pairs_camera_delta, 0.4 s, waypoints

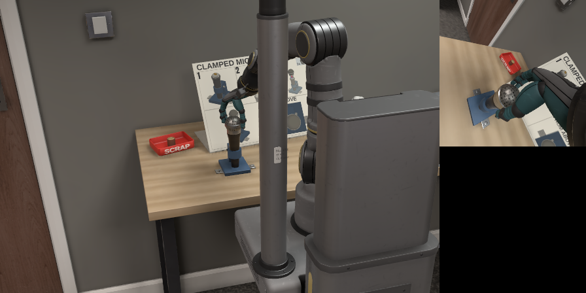R 40 -72 1461, 6 91 41, -70 -26 67, 61, tips 13 3 104, 17 76 106, 4 76 105. Base. Camera 706, -5 -91 -42

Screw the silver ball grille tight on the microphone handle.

position x=+0 y=-1 z=+1 rotation rx=-2.5 ry=-48.7 rz=-21.7 grip=-1 thumb thumb_x=+0 thumb_y=+0 thumb_z=+0 index index_x=+0 index_y=+0 index_z=+0 middle middle_x=+0 middle_y=+0 middle_z=+0 | base forward=+0 left=+0 turn_left=+0.0
